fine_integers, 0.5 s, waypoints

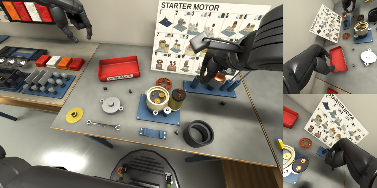R 417 -135 988, 3 0 -100, 100 -1 3, 9, tips 16 29 125, 16 61 126, 7 45 64, -10 42 57, -22 41 52. L 459 278 1064, 0 0 -100, -57 82 0, 14, tips 15 -26 125, 15 -67 125, 6 -44 74, -10 -41 66, -22 -39 60. Base. Camera 138 14 1267, 53 12 -84, 17 -98 -2
41737,-13494,98797,22179,21921,338,903,1570,2852,12487,1558,6056,12559,689,4455,6395,-984,4248,5726,-2157,4112,5196,45920,27817,106366,-9312,29988,-45,1434,1477,-2611,12463,1523,-6736,12525,619,-4353,7401,-1013,-4055,6613,-2163,-3926,5964,0,0,0

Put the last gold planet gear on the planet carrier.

37716,-1643,98893,25670,17649,128,0,1694,3746,12285,1664,5317,12338,685,4462,6395,-1016,4193,5748,-2121,4114,5186,45863,27898,106370,-9309,29980,-55,1434,1451,-2572,12427,1485,-6717,12527,609,-4352,7409,-1018,-4054,6619,-2143,-3907,6003,-4,2,-1
